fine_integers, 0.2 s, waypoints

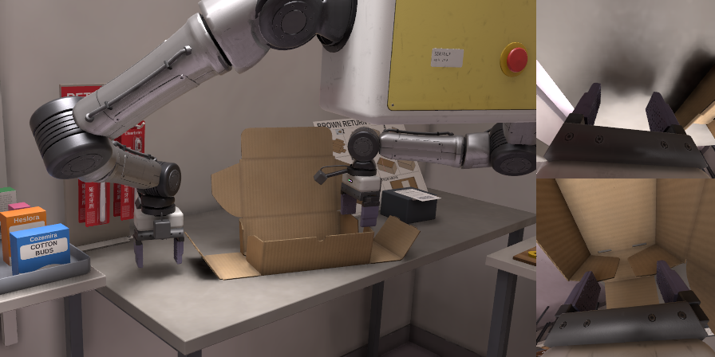R 438 -136 95, 2 0 -100, 100 1 2, 87. L 424 343 38, 0 0 -100, 1 -100 0, 70. Base. Camera -763 542 496, 91 -34 -23, -34 -94 4
43809,-13569,9485,21977,22272,155,8722,42403,34290,3802,-31410,-203,-64,7048,0,0,0

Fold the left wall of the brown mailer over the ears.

43292,-13516,8537,22054,22344,-4,8756,42245,34150,3382,-31401,-211,-39,7048,5,0,0
